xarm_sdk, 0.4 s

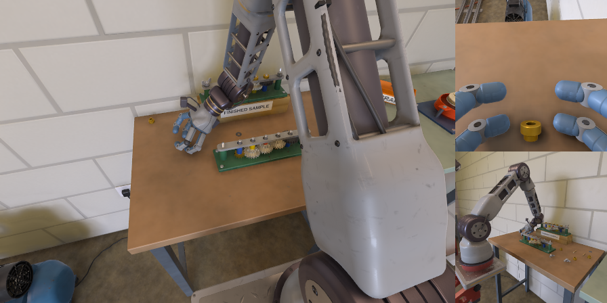R 806 192 19, -1 73 -69, 100 0 -1, 44, tips 18 -30 131, 18 30 131, -18 30 130, -18 -30 131. Base. Head -15 48. Camera 301 169 497, 65 -18 -74, -26 -97 0
arm.set_servo_cartesian([805.6, 191.5, 18.8, -178.8, -46.6, 89.0])
arm.set_gripper_position(299)
arm.move_thumb(18.3, -30.1, 131.0)
arm.move_index(18.4, 30.2, 130.7)
arm.move_middle(-18.4, 30.0, 130.4)
arm.move_ring(-18.4, -30.0, 130.7)
base.move(0.0, 0.0, 0.0)
head.move(-15.2, 47.5)

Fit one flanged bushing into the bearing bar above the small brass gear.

arm.set_servo_cartesian([806.3, 190.0, 11.5, -179.6, -15.1, 89.5])
arm.move_thumb(18.3, -30.1, 131.1)
arm.move_index(18.4, 30.3, 131.2)
arm.move_middle(-18.4, 30.1, 130.3)
arm.move_ring(-18.4, -30.1, 130.7)
base.move(0.0, 0.1, 0.0)
